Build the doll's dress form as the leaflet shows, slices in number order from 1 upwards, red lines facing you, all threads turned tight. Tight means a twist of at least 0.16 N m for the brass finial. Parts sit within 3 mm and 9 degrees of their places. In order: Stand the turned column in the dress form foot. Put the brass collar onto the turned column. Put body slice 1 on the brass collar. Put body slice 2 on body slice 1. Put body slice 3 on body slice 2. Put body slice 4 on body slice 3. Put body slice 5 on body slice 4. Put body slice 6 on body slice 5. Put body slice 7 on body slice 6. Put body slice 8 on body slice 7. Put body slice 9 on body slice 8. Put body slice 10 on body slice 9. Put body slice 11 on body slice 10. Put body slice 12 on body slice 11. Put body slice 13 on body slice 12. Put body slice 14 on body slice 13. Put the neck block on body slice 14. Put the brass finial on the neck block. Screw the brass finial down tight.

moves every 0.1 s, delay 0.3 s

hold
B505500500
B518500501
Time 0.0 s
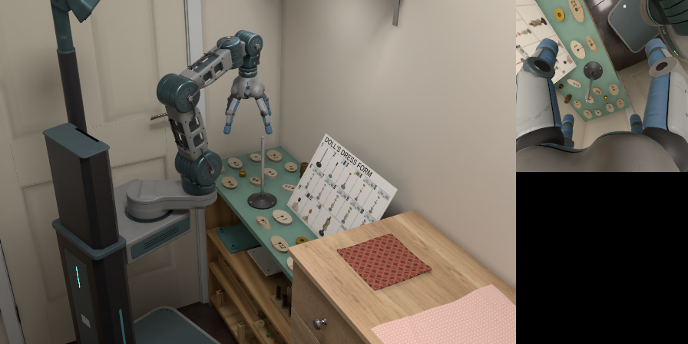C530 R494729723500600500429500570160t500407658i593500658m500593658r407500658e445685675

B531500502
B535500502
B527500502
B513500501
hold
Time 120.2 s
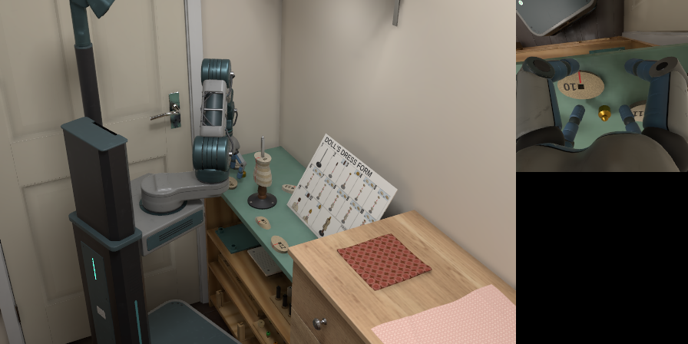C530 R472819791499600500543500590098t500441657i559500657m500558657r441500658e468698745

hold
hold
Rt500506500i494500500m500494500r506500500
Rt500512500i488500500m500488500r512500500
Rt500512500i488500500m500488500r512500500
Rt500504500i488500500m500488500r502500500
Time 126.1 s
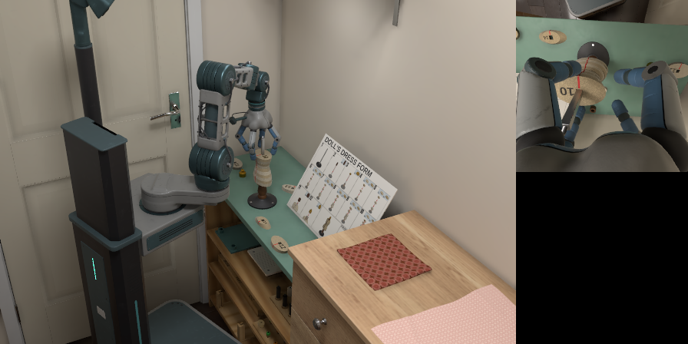C530 R502775760502600498528502596088t500439657i547500655m500546656r438500658e471684701

R500499500t500507500i495500500m500495500r506500500
R499492503t500512500i488500500m500488500r512500500
R496487507500501500500t500512500m500489500r512500500
R490489520t500505500i495500500m500495500r511500500
R485497534501501501500t500504500i497500500m500498500r505500500
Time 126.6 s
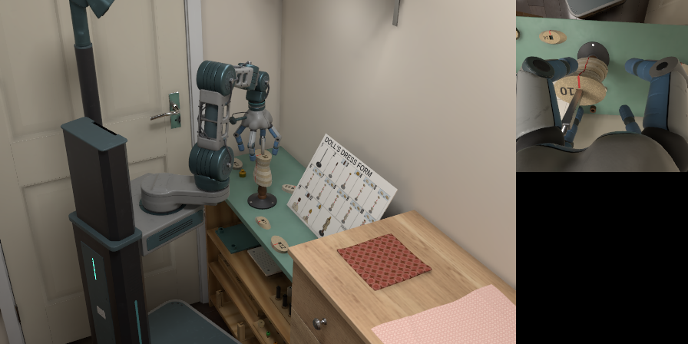C530 R502774760502600498528501596092t500443657i555500657m500554658r441500658e470684701

R480508546501501501500i497500500m500497500
R479516552501502501500t500509499i488500498m500487498r510500498
R479523554501502501500t500504499i495500499m500494499r507500499
R481528553502503501500t500499500i503500500m500503500r500500501
R482532550i506500501r496500501
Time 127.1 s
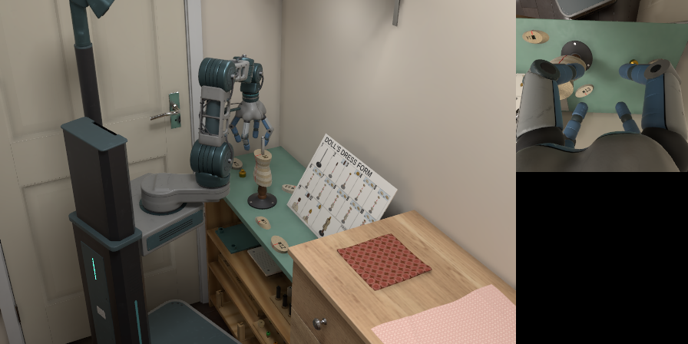C530 R494775778501600498531501595073t500453657i545500657m500545657r452500657e471685715

R483534549501502500500
R485538547501503500500
R486541545501503500500e499526547
R487544540501502500500
R489545535502502500500
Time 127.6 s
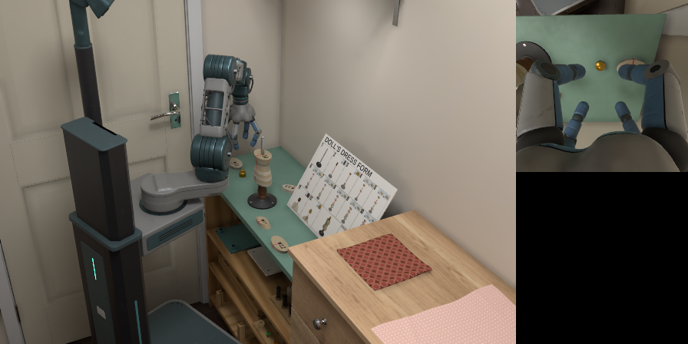C530 R485791804500600499535501594076t500453657i547500657m500547657r453500658e471694742

R493540525
R496530513
R499516504
R500506501
hold
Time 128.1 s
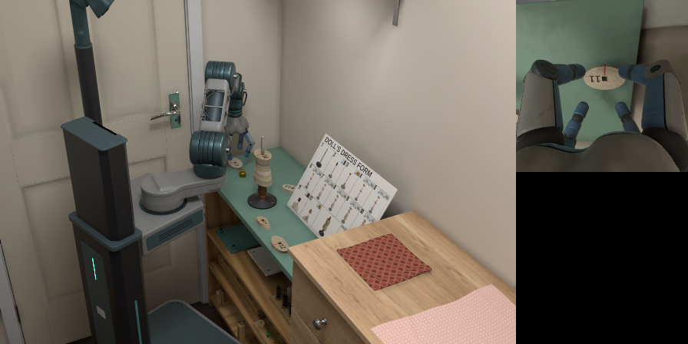C530 R479812820500600500538501593076t500453657i547500657m500548657r452500658e470706761

hold
R501506500
R501513500
R501517500
R500516500
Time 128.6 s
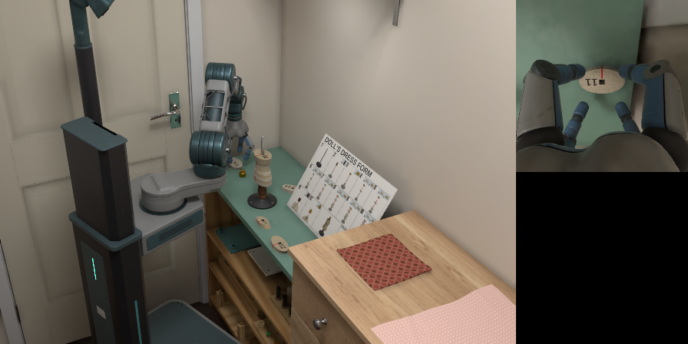C530 R479814820500600500538500593076t500453657i547500657m500548657r452500658e470707761

R500513500
R500509500
hold
hold
hold
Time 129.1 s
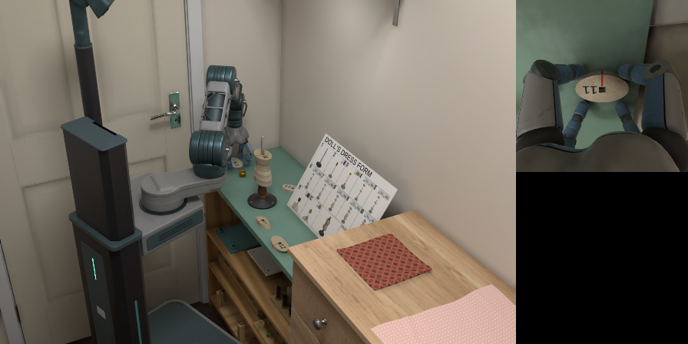C530 R480822820500600500538500593076t500453657i547500657m500548657r452500658e471711764

Rt500506500i494500500m500494500r506500500
Rt500512500i488500500m500488500r512500500
Rt500512500m500488500r512500500
hold
Rt500502498i495500498m500495498r505500498
Rt500506497i490500496m500489496r511500496
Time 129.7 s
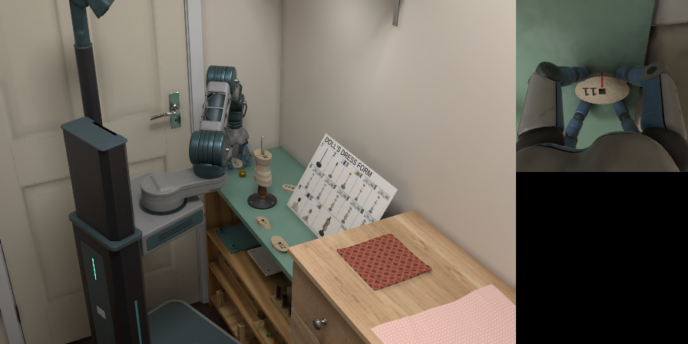C530 R480822820500600501538500593062t500460658i541500658m500541658r459500658e471711764

Rt500509497i486500495m500485495r515500495
R500499500
R500491499m500486496
R500480498
R502468494
R505460488
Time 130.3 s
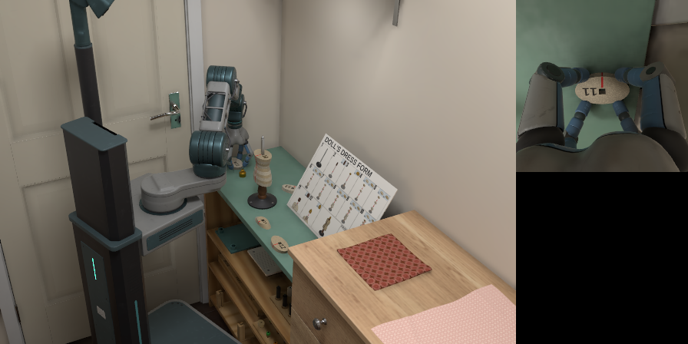C530 R480821820500600500538500593061t500460657i540500657m500541657r459500658e471710764

R508452480499500500500
R510447475499499500500
R512446471
R513447468
R514449466499499500500
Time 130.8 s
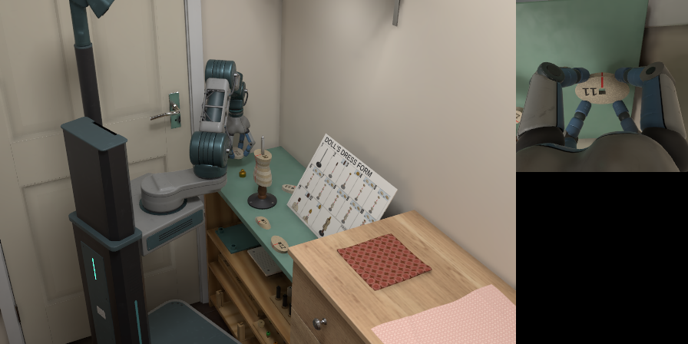C530 R482802814500600501537499593061t500461657i540500657m500541657r459500658e471698750

R514450464e502485456
R515452462499499500500
R516454459
R517457458499499500500
R518459456
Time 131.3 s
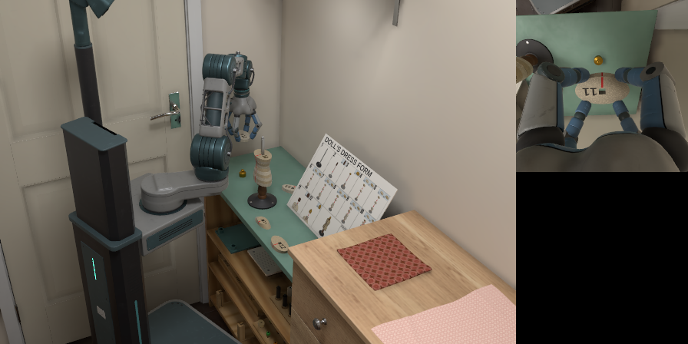C530 R489775797500600501536499593061t500461657i540500657m500541657r459500658e471688727

R519464452499499501500
R520469449
R522478447
R521487447499499500500
R517497456
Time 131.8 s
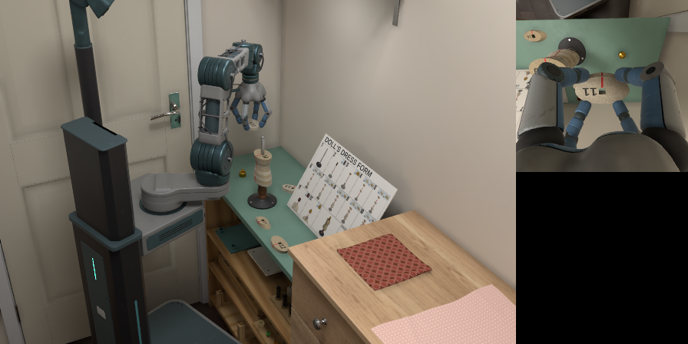C530 R498754774500600501534499594061t500461657i540500657m500541657r459500658e470683705

R512503468
R507504484
hold
hold
hold
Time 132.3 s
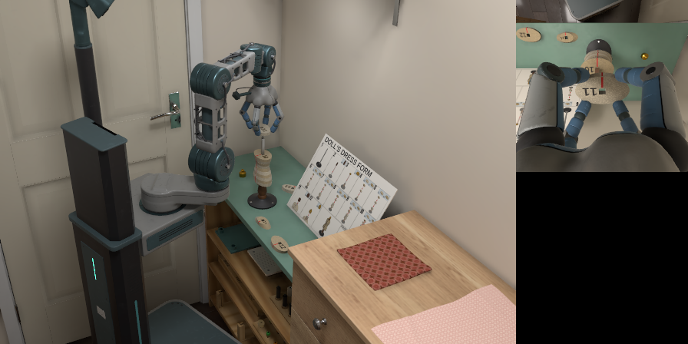C530 R506750752500600501533499595061t500461657i540500657m500541657r459500658e466683691

R500500500
R500501500
R500506500500501500500
R500511500
R500513500
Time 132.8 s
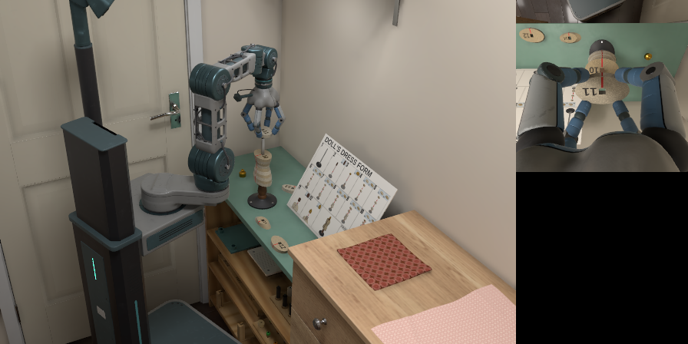C530 R507751752500600500533500594061t500461657i540500657m500541657r459500658e467683691

R499514500
R500515500
R500518500
R500520500
R500522500
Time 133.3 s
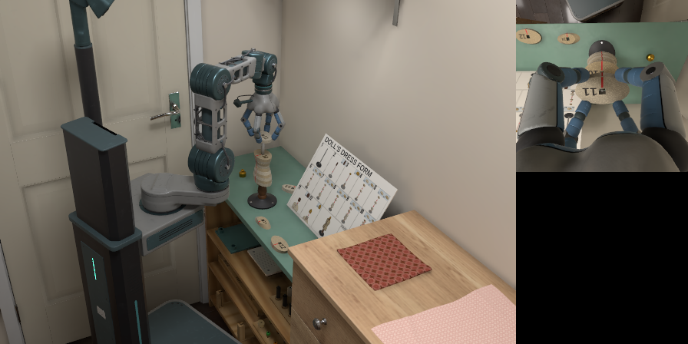C530 R507758752500600500534500594061t500461657i540500657m500541657r459500658e467683692

R500523500
R500522500
R500517500
R500512500
hold
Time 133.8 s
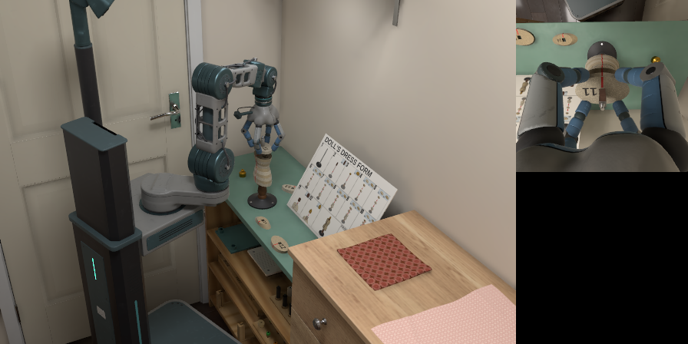C530 R507769752500600500534500594061t500460657i540500657m500541657r460500658e469683694

hold
R500500500
hold
hold
Rt500504499i493500499m500493498r507500498
Rt500499500i501500500m500499500r501500500
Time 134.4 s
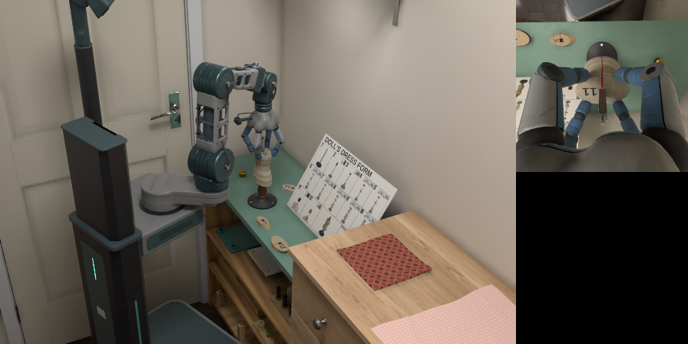C530 R507772752500600500534500594063t500459657i542500657m500542658r459500658e469683695

Rt500498500i502500500m500502500r498500500
R500499500t500496500i504500500m500504500r496500500
R501492498t500492500i507500500m500508500r492500500
R503485493
R507484480t500496500i504500500m500504500r496500500
R511488466m500501500
R514495452
R514502444499501500500
R512511442
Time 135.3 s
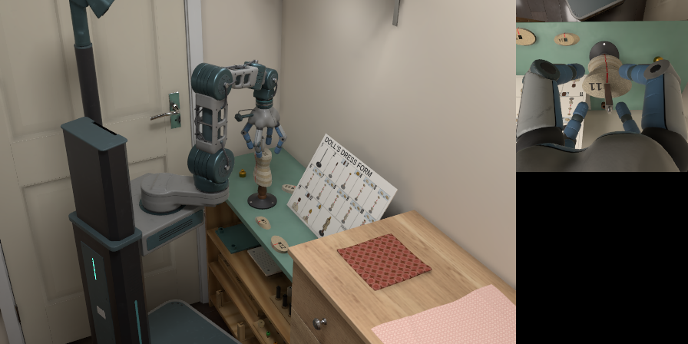C530 R509767746500600501534499594079t500451657i548500657m500549658r451500658e466683688

R511518443e491500475
R510526446500501500500
R509531448
R507537452
R507540455
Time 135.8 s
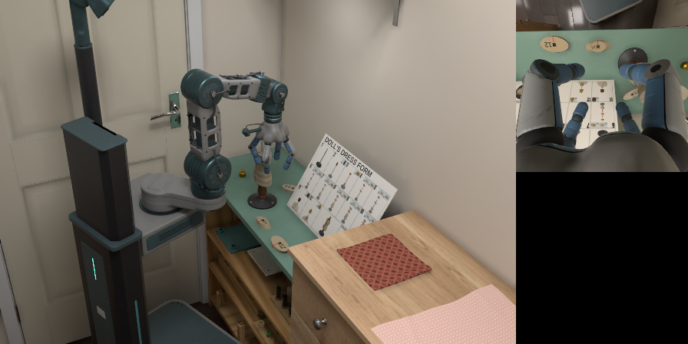C530 R515771718500600500534500594079t500451657i549500657m500549658r451500658e461683675

R506544458
R505547462499501499500
R505549467
R504549472500501499500
R503542481
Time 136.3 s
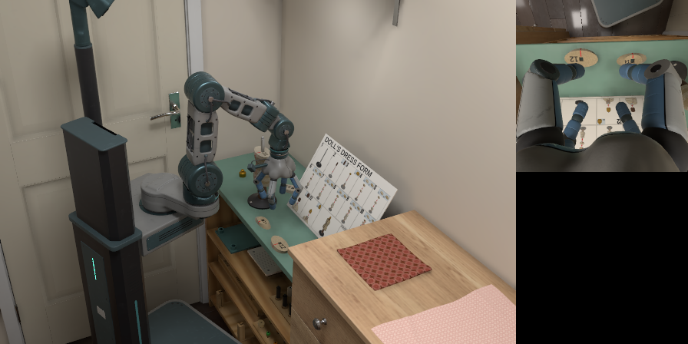C530 R519792694499600501535500594079t500451657i549500657m500549658r451500658e467684673

R501531489
R500517496
hold
hold
hold
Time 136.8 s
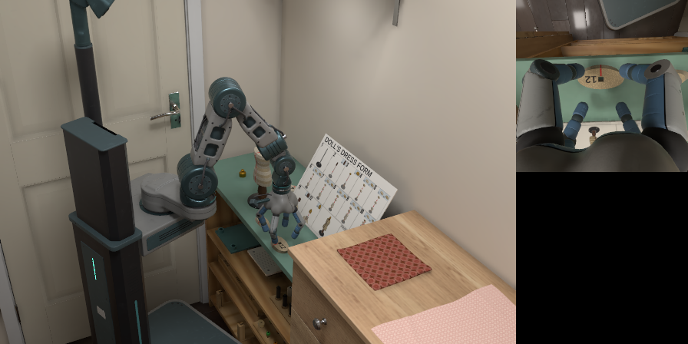C530 R520813683500600501536500593079t500451657i549500657m500549658r451500658e482688673

hold
hold
R501500501
hold
hold
hold
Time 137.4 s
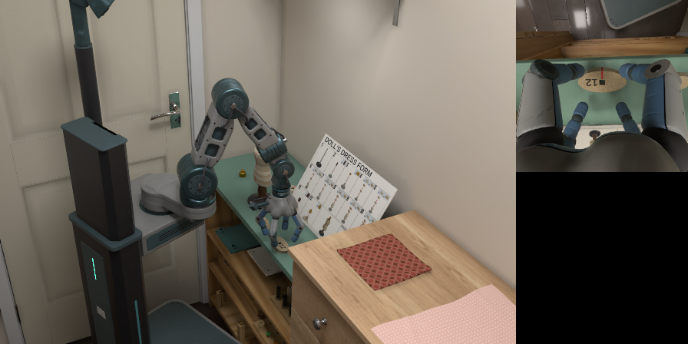C530 R520814683500600500536500593079t500451657i549500657m500549658r451500658e482688674

R500506500m500499500r501500500
R500512500t500505499i492500498m500491498r509500498
R500516500t500502500i498500500m500498500r502500500
R500516500t500507499i489500498m500489498r511500498
R499513500t500500501i502500501m500502501r498500501
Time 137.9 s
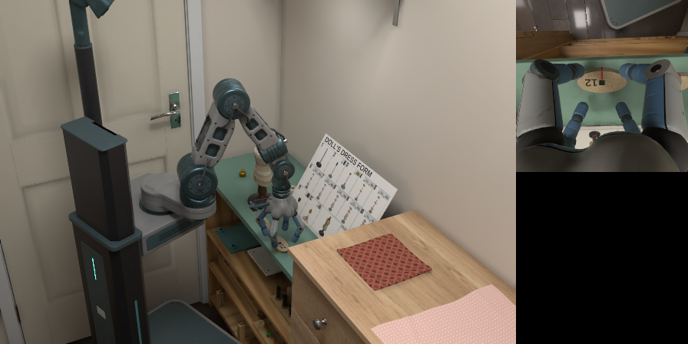C530 R521816683500600500536500593075t500452657i547500657m500547657r453500657e484689674

R499508500
R500504500i505500501r495500501
R500501500
Rt500499500
hold
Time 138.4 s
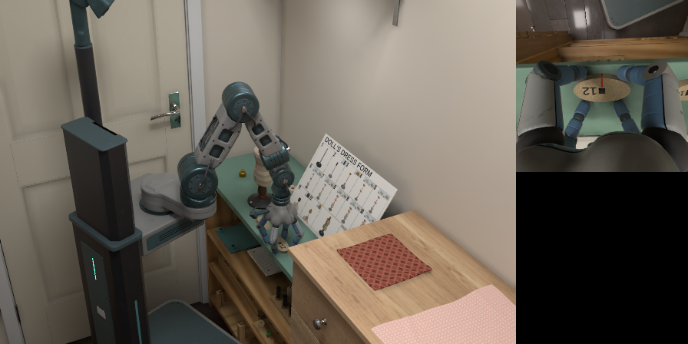C530 R520822683500600500536500593071t500455658i546500657m500545658r455500658e489692675

Rt500499500
hold
Rt500498500
hold
hold
R499501500
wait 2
Rt500512500i489500500m500488500r512500500
R500501500500499500500
R500501500t500512500i488500500m500487500r513500500
Rt500501499i499500499m500497499r502500499
Rt500504498i494500498m500493497r507500497
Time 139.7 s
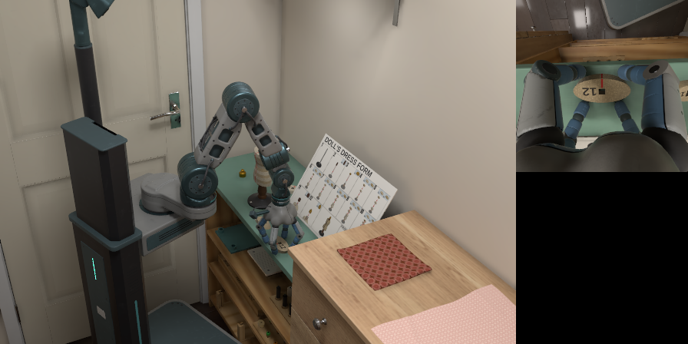C530 R520822683500600500536500593063t500459658i541500657m500541658r459500658e489692676

Rt500506498i490500497m500489496r510500496
Rt500506498m500490497
R500499500i491500497
R500491500
R500481501500501500500
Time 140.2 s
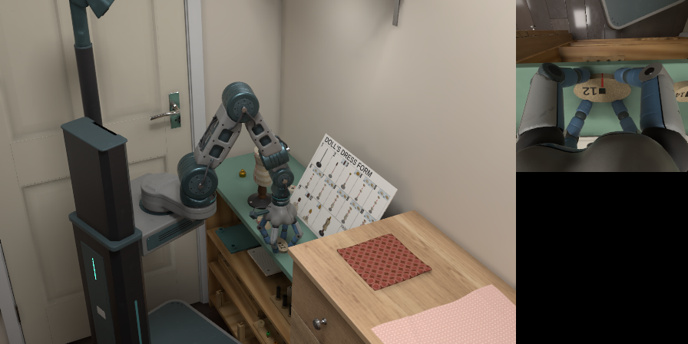C530 R520822683500600500535500594058t500461657i539500657m500538658r462500657e489692675

R498469505
R497461512
R496453519
R495449525500499501500e460489495
R495447529e464493494
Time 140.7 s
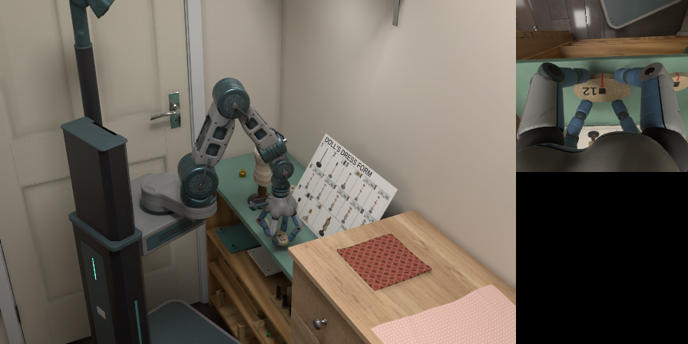C530 R520810685501600500536499593058t500462657i539500657m500538658r462500657e478687674

R494447531
R494449534500499501500
R493450536
R492452538
R492454541500499501500
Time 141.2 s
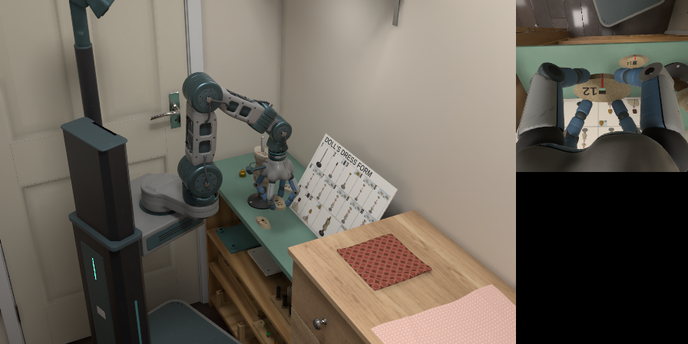C530 R517783700501600500535500594058t500462657i539500657m500538658r462500657e460683672

R492456544
R492459546
R491463549
R490469552500499500500
R489478555
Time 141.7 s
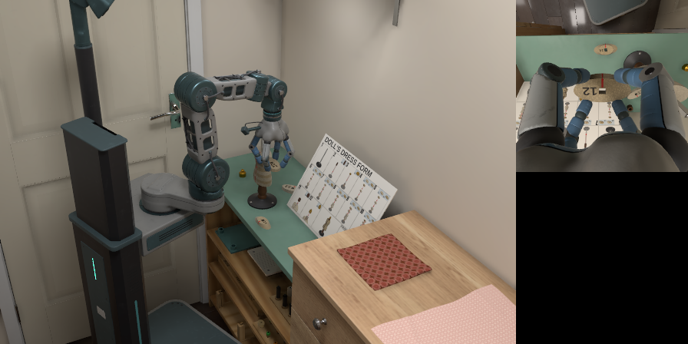C530 R513759721500600500534500594058t500462657i539500657m500538658r462500657e458683675

R489487555
R491497546
R494504533
R497504517
R499502506
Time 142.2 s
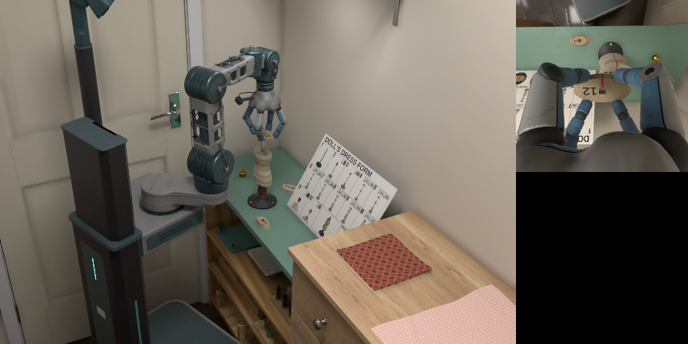C530 R507749747501600499533500594058t500462657i539500657m500538658r462500657e465683689

hold
hold
hold
R500505500500499501500
R501511500
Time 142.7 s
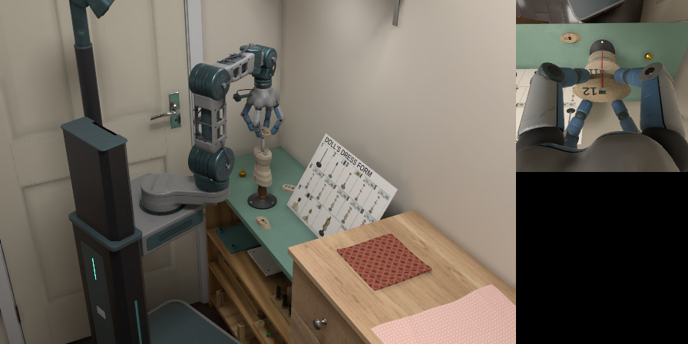C530 R507751752500600500533500594058t500462657i539500657m500538658r462500657e466683692

R501514500501499500500
R500514500
R500513500
R500513500
R500513500
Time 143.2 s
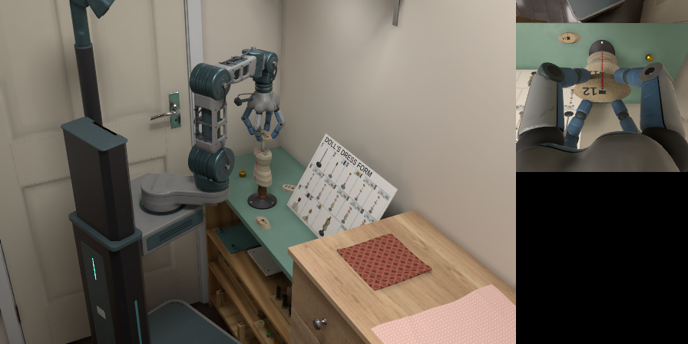C530 R507756752500600501532499595058t500462657i539500657m500538658r462500657e467683692

R500512500
R500512500
R500513500
R500513500
R500512500
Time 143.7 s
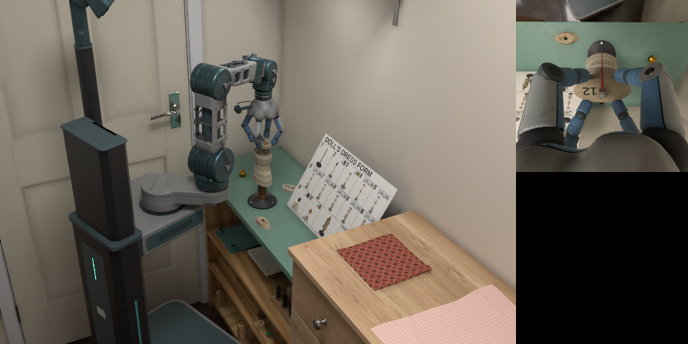C530 R507763752500600501532499595057t500462657i539500657m500538658r462500657e467683692

R500511500
R500509500
R500505500
R500502500
hold
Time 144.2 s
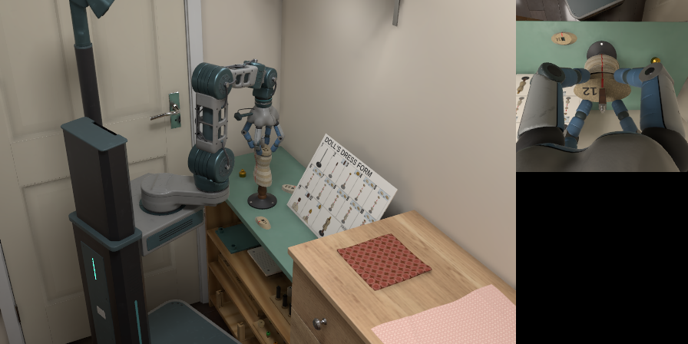C530 R507769752500600501532499595058t500462657i539500657m500538658r462500657e468683694

hold
Rt500502500i496500499m500495499r505500499
Rt500501500i499500500m500501500r499500500
Rt500498500i502500500m500502500r498500500
R500499500t500496500i504500500m500504500r496500500
R503492501t500492500i508500500m500508500r491500500
R507485504499499500500
R520486512499497500500i504500500r495500500
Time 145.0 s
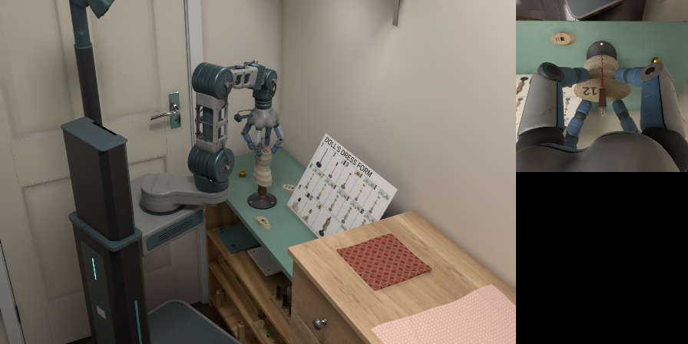C530 R507769752500600501532499595062t500459657i541500657m500541658r460500658e468683694

R533494520500493500500e522505525
R541509527500488500500e531510534
R542524530500484500500
R536540530500482499500
R529550526500481499500
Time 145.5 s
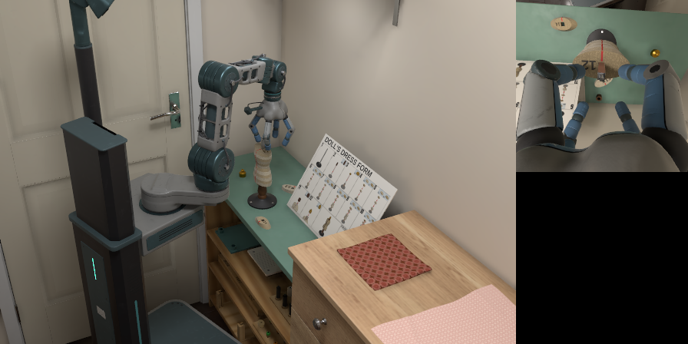C530 R519766759499600500523500597076t500453657i547500657m500548658r453500658e476685703

R521556519501480499500
R515560514501480499500
R510562510501482499500
R506559507501485499500
R503549504501490499500
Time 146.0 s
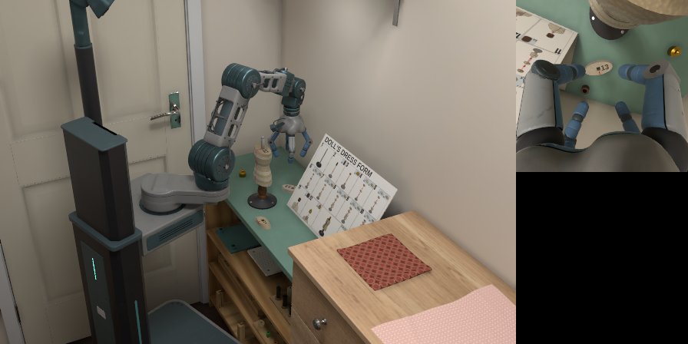C530 R533791771499600499489500599076t500453657i547500657m500548658r452500658e491696721

R500536501501495499500
R499519500
hold
R500501500500500499500
hold
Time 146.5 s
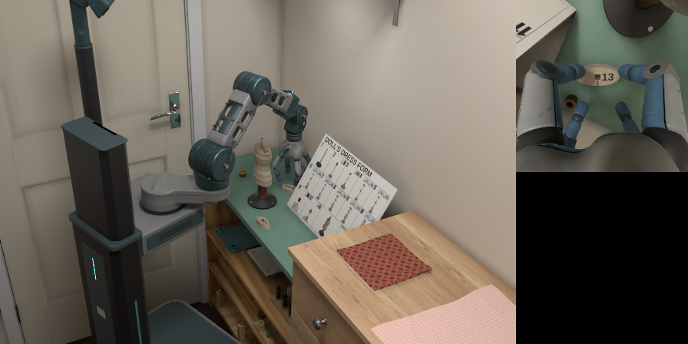C530 R535813773499600500473500596076t500453657i547500657m500548658r452500658e498704729

R500500500
R500502498t500505500i495500500m500494500r506500500
R502508495500499500500
R503514494t500505500i495500500m500494500r506500500
R502517495i496500500m500495499r505500499
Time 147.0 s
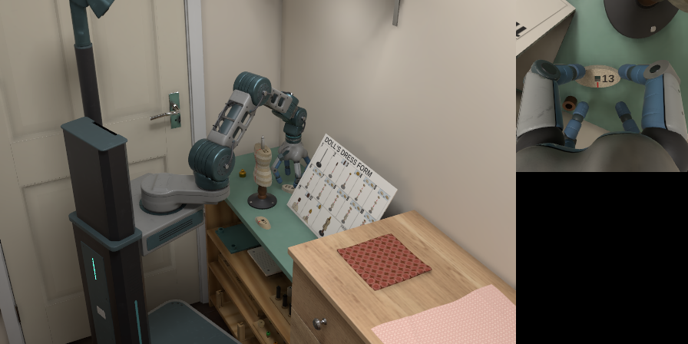C530 R535813773500600500473500596074t500454657i546500657m500547658r454500658e497704729

R501515497t500511497i484500496m500483495r516500495
R501511498t500504499i494500499m500493498r507500498
R501506499t500498501i503500501m500504501r496500501
R500503500t500495502
Ri506500502m500508502
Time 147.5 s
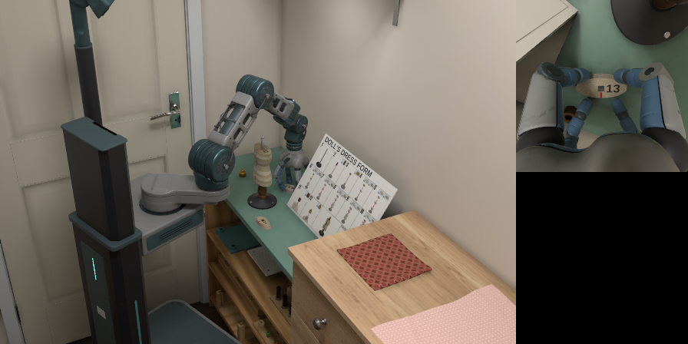C530 R536821770500600500472500596048t500465656i533500655m500532655r468500655e500708730

Rm500503501
Ri501500500
Rt500504500i496500500m500495500r504500500
Rt500504499i494500498m500495498r505500499
R499500501t500503500i496500500m500496500r504500500
R497500506t500503499i496500499m500496499r503500499e498503501
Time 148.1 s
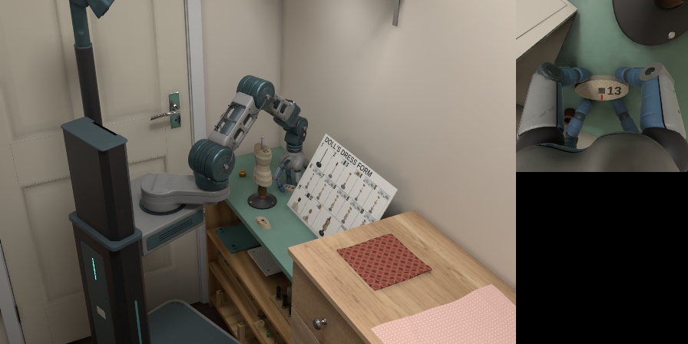C530 R536821770500600500472500596062t500460658i541500658m500541658r460500657e500708730

R494499512t500499500i501500500m500501500r499500500
R491499517500501500500t500503499i496500499m500497499r504500499
R489500520t500506499i491500498m500492498r509500498
R485500523500502500500t500508498i488500497m500489497r512500497
R481500525500504500500t500506498i491500497r510500497
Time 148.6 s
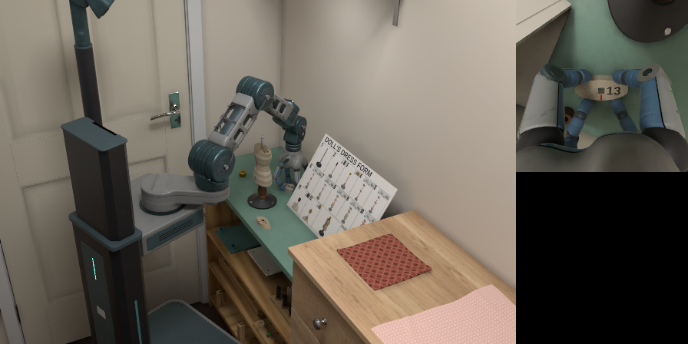C530 R534821774500600500473500596053t500464657i536500657m500536657r464500657e499709733

R476501526500506500500t500502499i497500499m500497499r504500499
R471503523500509500500t500502500i499500500m500500501r502500500
R467503514500513500500t500501500i502500501m500502501r501500500
R463503505500516501500t500500501i503500502m500503502r500500501
R463503496500518501500i504500502m500504502r499500501
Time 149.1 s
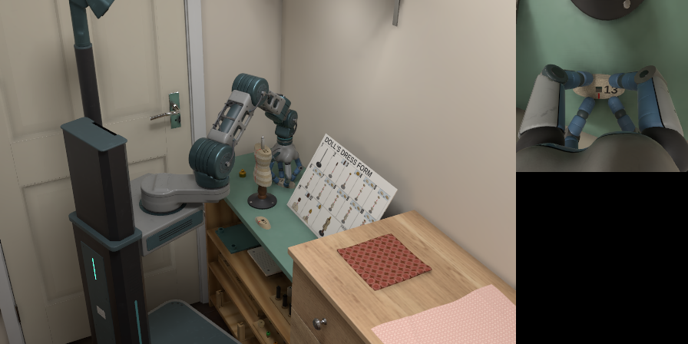C530 R525821786501600500480500598041t500468656i528500655m500528655r469500656e494709740

R463503488500518501500
R465503482500517501500t500499500i503500500m500503500r499500500
R466503480500516501500i502500500m500502500
R467503479500514502500m500502500e487490487
R467503479500512502500e487491487
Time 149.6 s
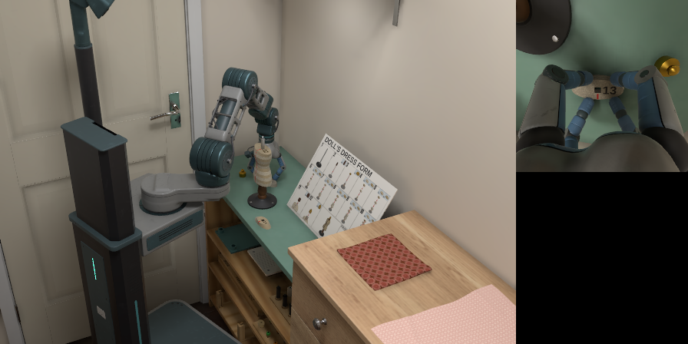C530 R507820786501600500509500600045t500468657i531500657m500532657r467500657e485702740

R467503479499509502500r500500501e487492489
R466503480499507501500
R465503481t500499501i501500501
R465503482
R467503485i501500500
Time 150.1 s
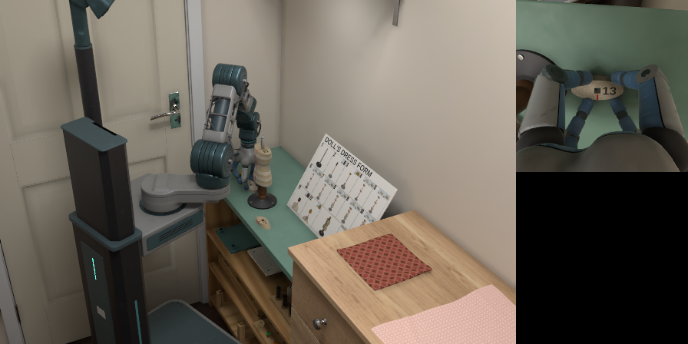C530 R491821776501600500530499595048t500467657i533500657m500534657r466500656e477697734

R470503486
R476503489
R482503492
R489503495
hold
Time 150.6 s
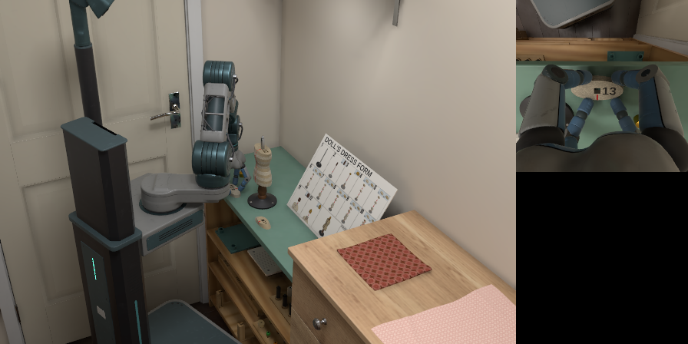C530 R475821769502600500532499595049t500466658i534500657m500534657r466500657e469694731

hold
hold
hold
Rr501500500
R500502498501500500500
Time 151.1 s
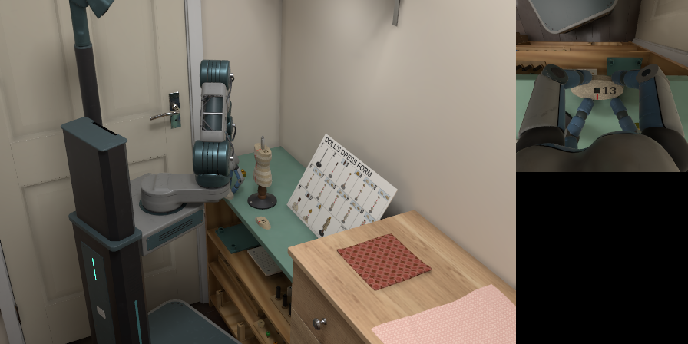C530 R471821767501600500532500595050t500465658i534500657m500534657r465500657e468693731

R500504496503500495500t500498500i502500500m500502500r499500499
R500506495505500490500t500496500i505500500m500505500r496500500
R500507494506500488500t500493500i506500500m500506500r495500500e482501499
R500506495506500488500i505500500m500506500r495500500e481503495
Rr496500500
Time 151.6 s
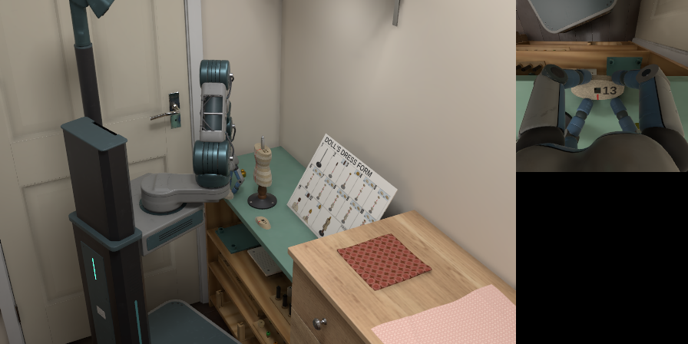C530 R472822766506600502532496595053t500463658i535500657m500535657r463500657e465693731

R500501498502501497500t500500499m500503501r495500501
Rm500501501r499500501
R500500500500500500500t500501500i501500500r501500500
Rm500499500r502500500
hold
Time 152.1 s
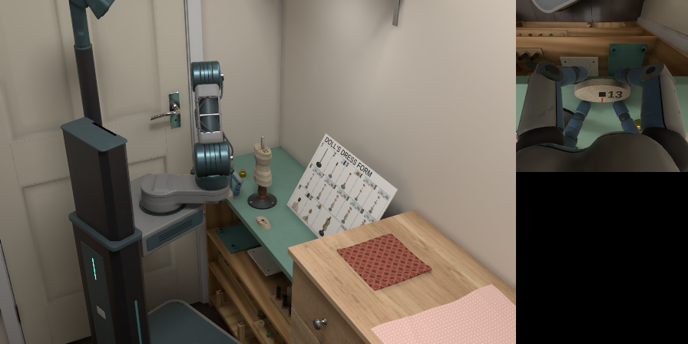C530 R472824765519598509531485594065t500458657i540500657m500542657r457500657e460694730

R500501500t500511500i489500500m500488500r512500500
Rt500503499i497500499m500496499r504500499
Rt500505498i492500498m500491497r510500497
Rt500506497i489500496m500487495r514500495
Rr513500496
